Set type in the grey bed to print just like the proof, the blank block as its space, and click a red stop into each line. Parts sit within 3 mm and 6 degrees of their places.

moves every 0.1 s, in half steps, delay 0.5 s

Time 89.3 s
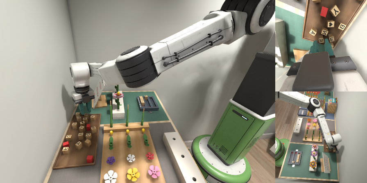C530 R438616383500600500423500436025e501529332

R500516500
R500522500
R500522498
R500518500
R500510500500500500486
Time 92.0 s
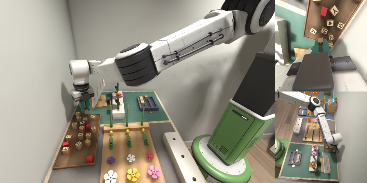C530 R438611383500600500424500435015e500527330

R578406531500512498500
R587414534500518498500
R593422540500524498500
R599434545500532498500
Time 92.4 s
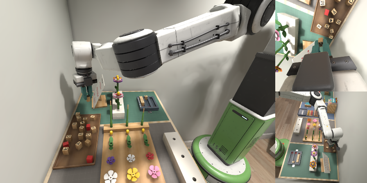C530 R444590386499600500423499436015e500517322

R604446551500540498500
R608462555500550498500e484488527
R608478561500558498500
R609500565500568498500
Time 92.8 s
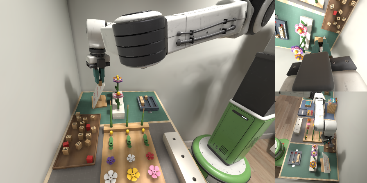C530 R459570392499600500418499443015e501509316

R605516567500574500500
R601534569500578500500
R595550568500582498500
R587564564500584498500
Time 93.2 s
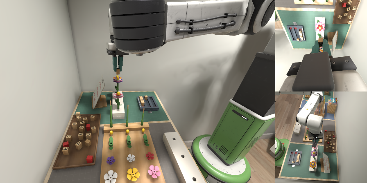C530 R481559402499600500405499469015e498503318

R580574563502584498500
R574582559502582500500
R568590555502578500500
R560598550502572500500e507548576
